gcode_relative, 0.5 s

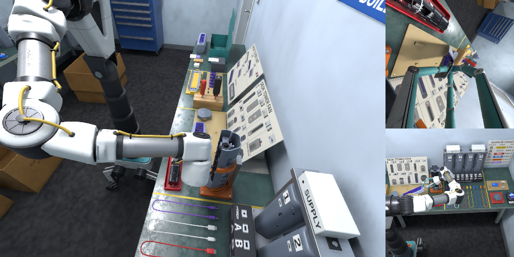R 491 -249 173, -2 85 -53, -1 53 85, 0, tips 0 -8 195, 3 3 199, -3 3 198. Base. Camera 500 -735 754, -5 67 -74, 99 12 4

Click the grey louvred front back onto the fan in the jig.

G91 G1 X-1.8 Y72.1 Z57.3 A-17.0 B-0.6 C0.0 S82.4
M100 (thumb) 0.0 -0.8 1.0
